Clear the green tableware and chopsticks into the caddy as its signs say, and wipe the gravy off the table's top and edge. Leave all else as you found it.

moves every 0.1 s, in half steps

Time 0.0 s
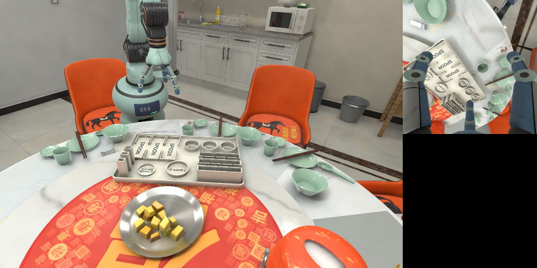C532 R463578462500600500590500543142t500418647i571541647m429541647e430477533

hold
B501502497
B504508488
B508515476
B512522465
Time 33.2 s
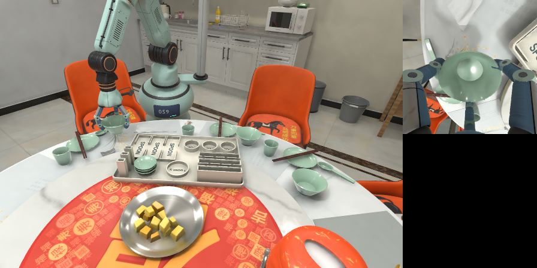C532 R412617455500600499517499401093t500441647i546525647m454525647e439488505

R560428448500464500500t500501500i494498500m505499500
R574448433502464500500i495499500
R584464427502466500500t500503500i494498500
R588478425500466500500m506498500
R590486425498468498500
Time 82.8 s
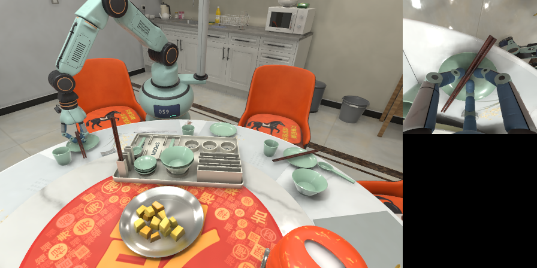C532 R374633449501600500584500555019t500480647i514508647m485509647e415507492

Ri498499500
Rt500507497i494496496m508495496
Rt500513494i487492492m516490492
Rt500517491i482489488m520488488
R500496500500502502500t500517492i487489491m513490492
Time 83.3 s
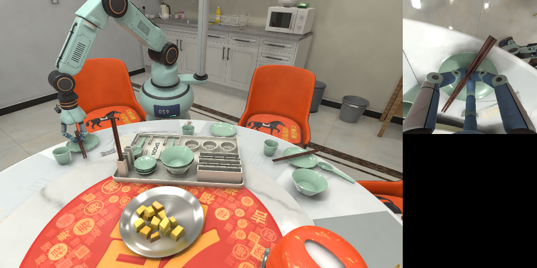C532 R374633448501600500584500555008t500482646i506507644m494507643e415507492

R500474500497504504500i487490490m512490491
R502454500493508507500
R506448499487530510500t500516492i488490491
R511454495482554514500
R519458488476564515500
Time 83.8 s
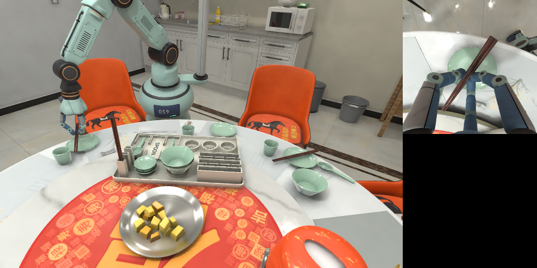C532 R375623448491599492593511534007t500483646i506507643m494507643e421498498

R528458482471566512500
R534458478466564506500
R539458473462564503500
R543456469457560497500
R548456464455558493500
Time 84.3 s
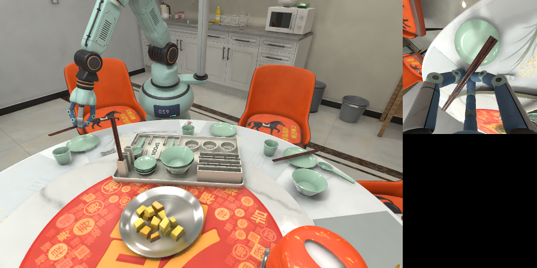C532 R383612442476593473595517476007t500483646i506507643m494507643e434488506

R550456462454554487500
R550458462454548483500
R535470472466534486500
R526482481478520489500
R520488485483512490500
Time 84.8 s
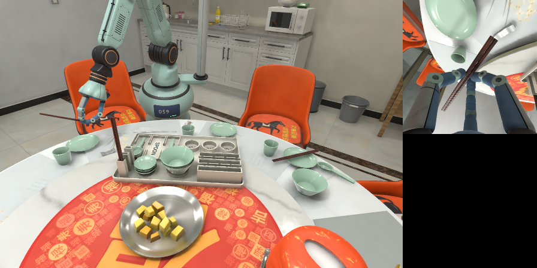C532 R394602432470582451576490436007t500483646i506507643m494507643e441484512

R517488488485510490500
R515488488485510490500
R515490488485510490500
R517488488485514490500
R524482483474524481500
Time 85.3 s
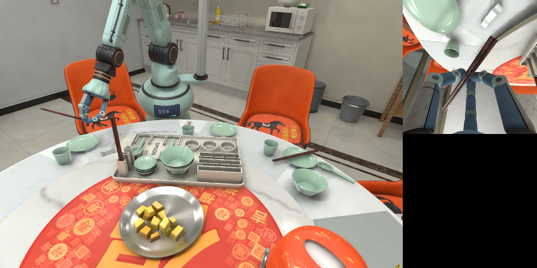C532 R398598429470577443566474430007t500483646i506507643m494507643e443483513

R531476476460536469500
R535474474455540459500
R537474473454538455500
R535474474454534453500
R535472472456532449500
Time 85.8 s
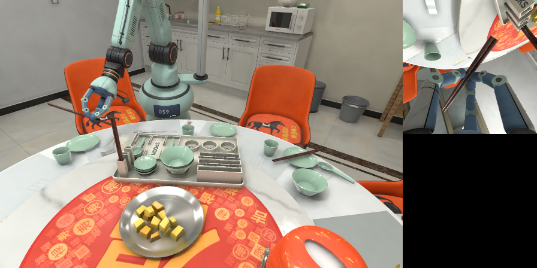C532 R408591421473561425523429434007t500483646i506507643m494507643e446482514

R535474474457528447500
R537472471457526443500
R542468467459520441500
R548464462461514440500
R550462460460510438500
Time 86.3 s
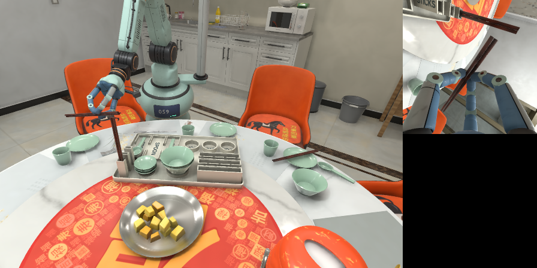C532 R419582412483541411466412466007t500483646i506507643m494507643e447483513

R550464460462508438500
R548466460466504436500
R546468462468502433500
R542474467469500431500
R537478469471498431500
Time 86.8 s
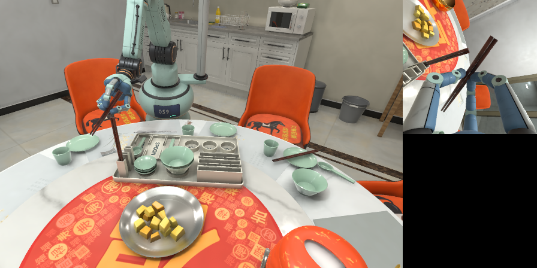C532 R433572402497518402418443492007t500483646i506507643m494507643e447486506

R529484474475496430500
R524490479479494430500
R518498484485494439500
R511504491489494455500
R504504498495496474500
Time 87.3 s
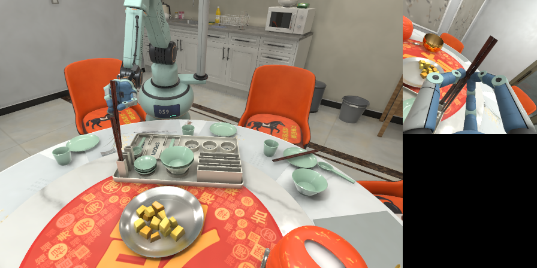C532 R439570396506501400400496494007t500483646i506507643m494507643e446492498

R500502500499498490500
hold
hold
R500510500500500502500
R500520500500502504500
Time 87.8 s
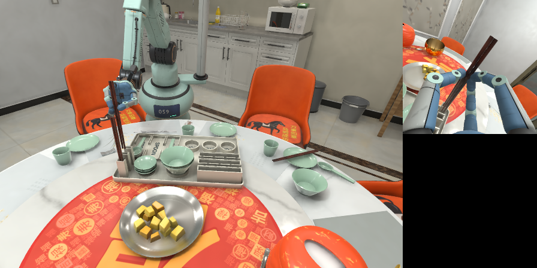C532 R439570396507500400400500493007t500483646i506507643m494507643e445493497

R500524498
R500524498
R500524500
R500520500
R500512500
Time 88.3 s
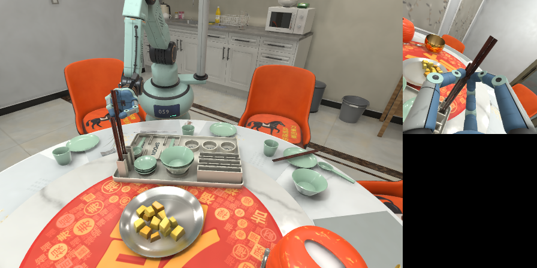C532 R439577396506500400400499494007t500483646i506507643m494507643e445497492

hold
hold
hold
hold
hold
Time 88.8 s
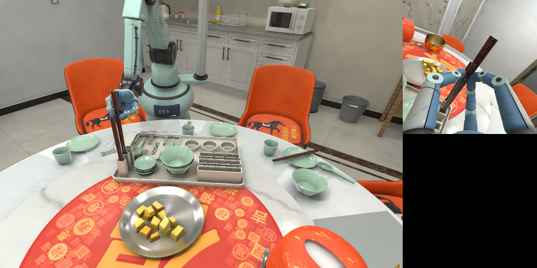C532 R439578396506500400400499494007t500483646i506507643m494507643e445498492

R500520500i489489492
R500540500
R500550500
R500550500i488490491
R500544500
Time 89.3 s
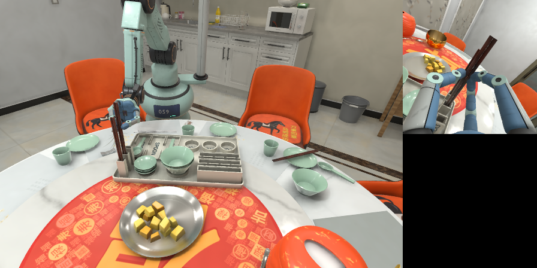C532 R439587396506500400400499494007t500483646i506507643m494507643e444505485

R500538500
R500522500
hold
hold
Rt500512495i491492494m509493494
R500498500t500504498i497497498m503497498
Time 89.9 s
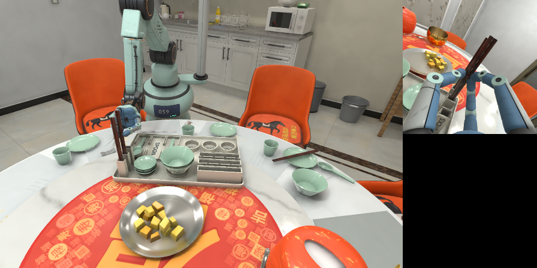C532 R439593396506500400400499494008t500482646i506507643m494507643e443509481

Rt500499500i501501500m499500500
R500496504t500497500i503502500m497502500
R499496522504502502500t500496500i504502500m496502500
R497492545506502501500t500483500i519509502m480510502
R497486557508502499500t500475500i528514503m472514503
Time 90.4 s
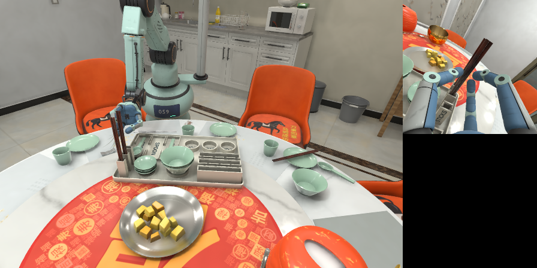C532 R439592401505503400400498495024t500474647i513510644m487510644e443506484

R497482555510504501500t500482500i524512502
R490484535521506510500i515507501m486506501
R480488515535510520500
R463500507543512525500m497501500
R448512506547514524500
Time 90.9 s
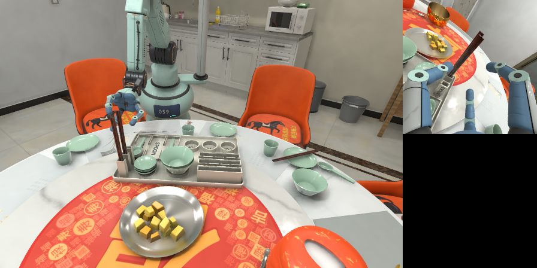C532 R433589410496527404401486500071t500456647i537522647m463521647e446491499

R432520506549514520500i501500500
R420526508553516518500
R410534509552516514500
R402538510554516510500
R400542510555514503500
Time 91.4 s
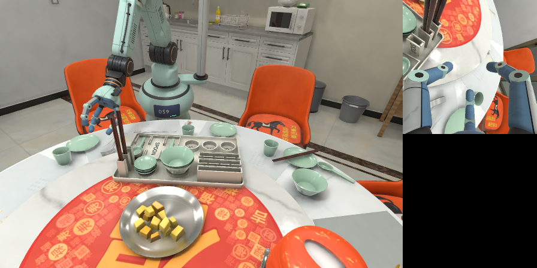C532 R410598412477565428405470503072t500456647i538522647m462522647e444487506

R400540510554514499500
R398542508554512495500
R400542508553510490500
R410542507548506482500
R418540508548504480500
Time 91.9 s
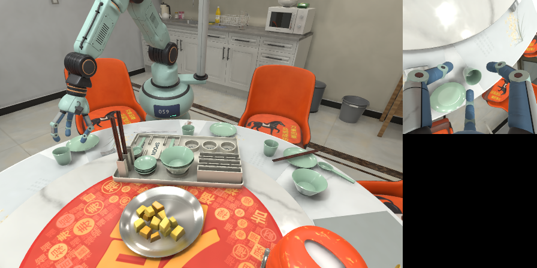C532 R385610415479592468403477497072t500456647i538522647m462522647e431498495

R434536506543500477500
R450532504535498476500
R468526502528496479500
R482518502520494483500
R494508501509496491500
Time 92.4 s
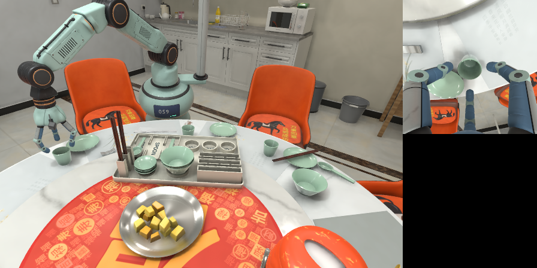C532 R373617417497600497400497491072t500456647i538522647m462522647e417517484

R498502500
hold
hold
R500522498
R500544496
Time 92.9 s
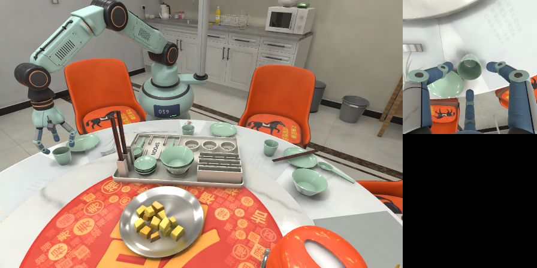C532 R373618417500600499401500490072t500456647i538522647m462522647e416519483

R500550496
R500542498
R500524500500500500500
hold
hold
Rt500505500i496497500m504498500
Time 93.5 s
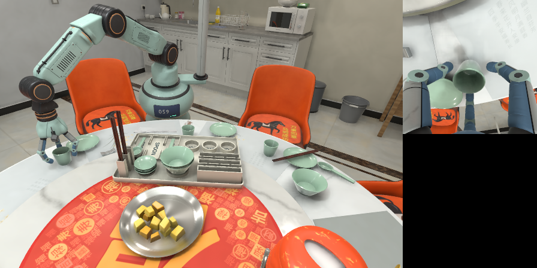C532 R373628417500600500401500490072t500456647i538522647m462522647e414523481

hold
Rt500506500i495497500m504498500
Rt500506500i495497500m504497500
Rt500506500i495497500m504497500
Rt500506500i495497500m504497500
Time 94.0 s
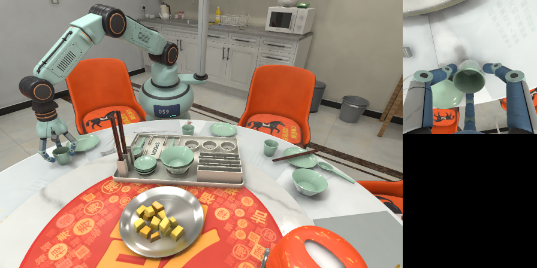C532 R373628417500600500401500490058t500464647i532518647m467519647e414523481

Rt500506500i495497500m504498500
Rt500506500i495497500m504498500
Rt500503499i497498499m503499499
Rt500506497i491495496m508495497
Rt500511496i486492494m514492495
Rt500512496i485492494m515491495
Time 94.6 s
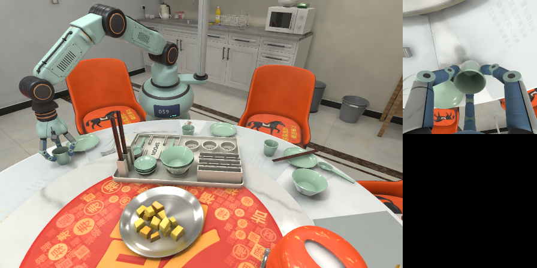C532 R373628417500600500401500490048t500469647i527516646m470517646e414523481

R500496500i486492495
R500476500
R506452501500498500500
R534436512500484500500
R567430524500470500500
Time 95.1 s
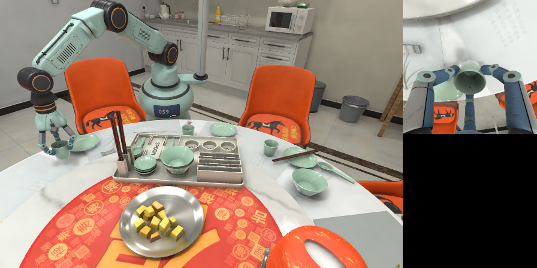C532 R375620418500600500401500485048t500470646i527516646m471517646e417517483

R597440533500466500500
R613460539502468500500
R620474540502472500500
R620480540502472498500
R621482538502468498500
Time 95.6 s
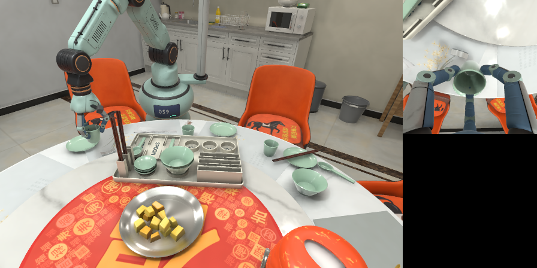C532 R405609428500600499410499457048t500470646i527516646m471517646e435497494

R625484531502464500500
R626484523502462500500
R627484519502462498500
R624484511500462498500
R627484503500460498500
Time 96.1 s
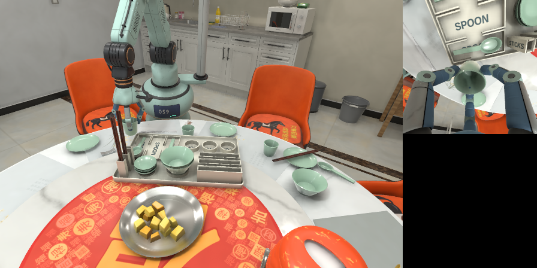C532 R439604434499600499430499428048t500470646i527516646m471517646e449488503

R628484495502462498500
R627484487502466498500
R627486483500468498500
R627490481500472498500
R627502481500470498500
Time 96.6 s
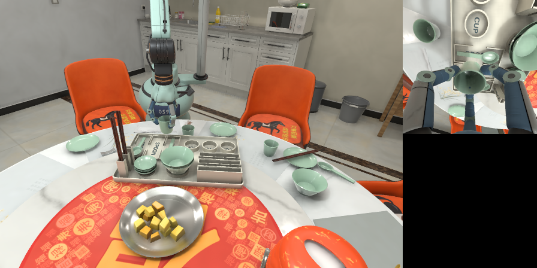C532 R474600432500600500456500410048t500470646i527516646m471517646e461489503

R619514482500468500500
R587530485500472500500
R551540492500478498500
R520528496
R504508498500496498500
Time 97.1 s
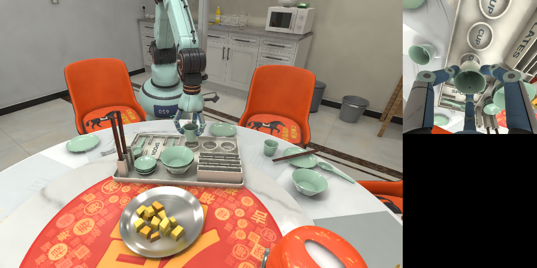C532 R494607429500600500477500403048t500470646i527516646m471517646e469495496

hold
hold
R500514502
R502528504
R502530504
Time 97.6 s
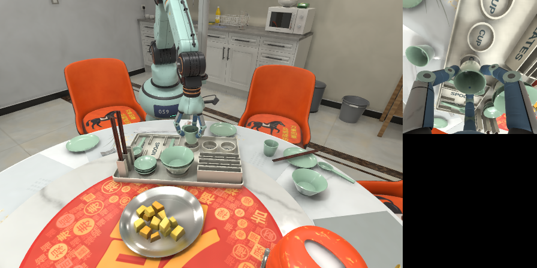C532 R494610429500600500478500403048t500470646i527516646m471517646e470496495

R500526502
R498524502
R498522502
R500512500
hold
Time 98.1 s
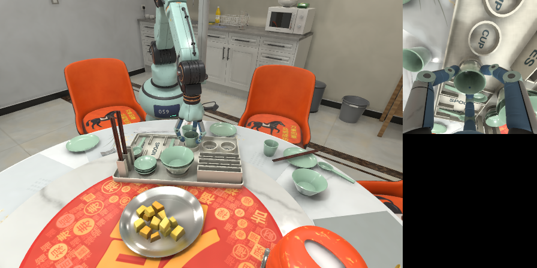C532 R494616430500600500478500403048t500470646i527516646m471517646e470499493

R500500500
hold
Rt500508498i490494497m511494497
Rt500503499i497498499m504498499
R500498500t500499500i501501500m499500500
Rt500497500i503502500m497501500
Rt500495500i504502500m496502500
Rt500487500i510506500m490506500
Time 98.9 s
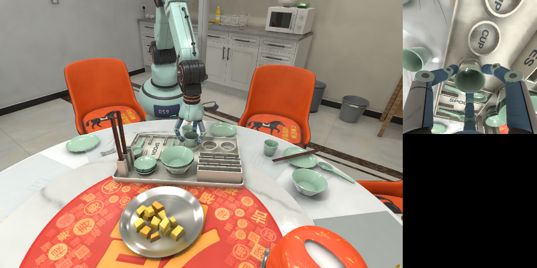C532 R494616430500600500478500403053t500467647i529517647m468518646e470498493

Rt500490500i508505500m493505500
Rm497502500
Ri502501500
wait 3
R500498500
hold
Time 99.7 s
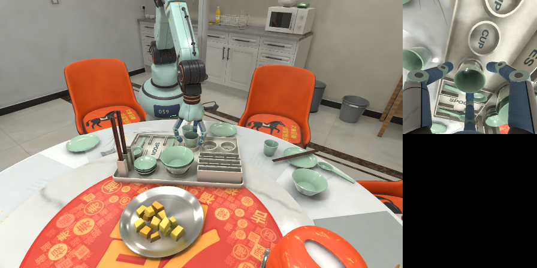C532 R494616430500600500478500403072t500456647i538522647m462522647e470498493

R500496500
hold
R500494500
R500474500
R506454499
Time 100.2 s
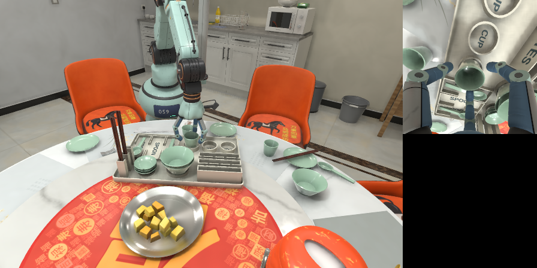C532 R494614430500600500478500403072t500456647i538522647m462522647e470497494

R529450503
R557458503500502500500
R591476505
R618494508
R628504509
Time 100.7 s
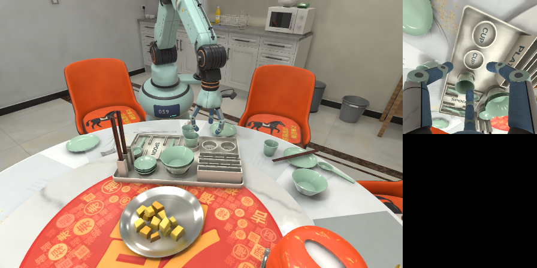C532 R513604431500600499477499403072t500456647i538522647m462522647e477497497

R626508507
R630510508
R628510509
R628512509500502498500
R626518507
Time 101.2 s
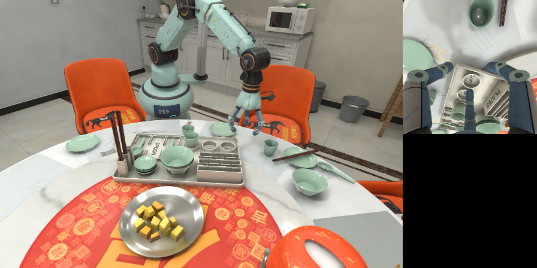C532 R548606434499600500476500403072t500456647i538522647m462522647e495510494

R622528505
R616538506
R583546506
R551548504
R522530499
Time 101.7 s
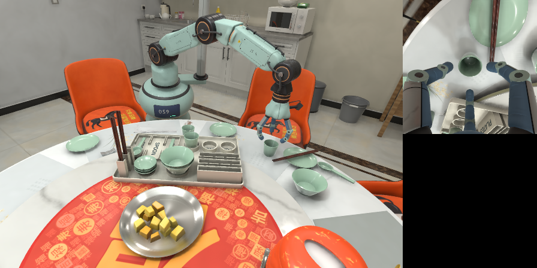C532 R573616436499600500476500403072t500456647i538522647m462522647e511530492

hold
hold
R498500500
hold
R500504500
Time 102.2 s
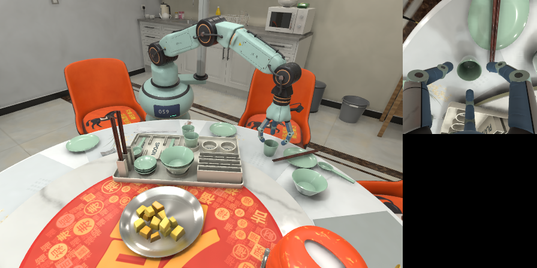C532 R574618436500600500476500403072t500456647i538522647m462522647e512531491

R498520500
R496538500
R496546498
R498542498
R500526500
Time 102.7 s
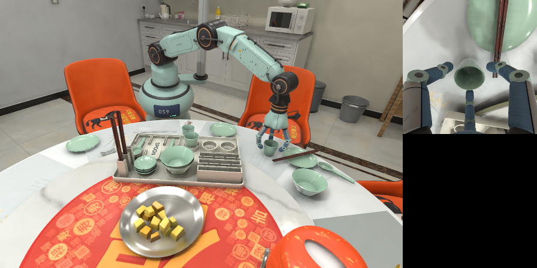C532 R574627436500600500476500403072t500456647i538522647m462522647e512535490

hold
hold
Rt500505500i496497500m504498500
hold
Rt500505500i496498500m504498500
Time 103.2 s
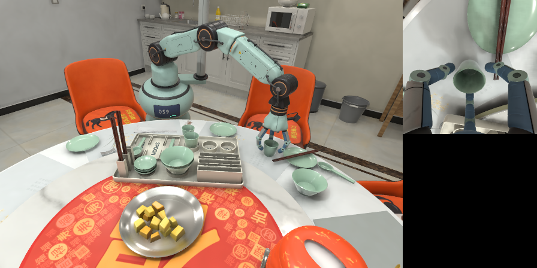C532 R574628436500600500476500403065t500460647i535520647m464521647e513535490

Rt500505500i495498500m504498500
Rt500505500i495498500m504498500
Rt500505500i496497500m504497500
Rt500505500i496497500m504497500
Rt500506500i496497500m504497500
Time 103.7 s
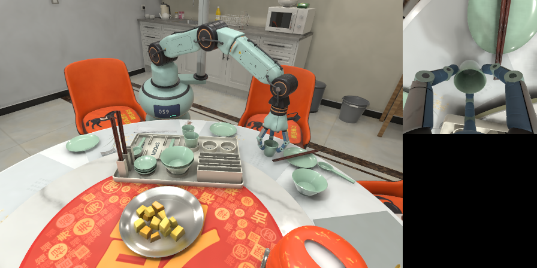C532 R574628436500600500476500403051t500467647i529517647m470517647e513535490

Rt500501500i499499500m505498500
Rt500503499i496498499m504498499
Rt500508497i490494497m509495497
Rt500513496i485492495m513492495
R500496500t500512496i485492494m513492495
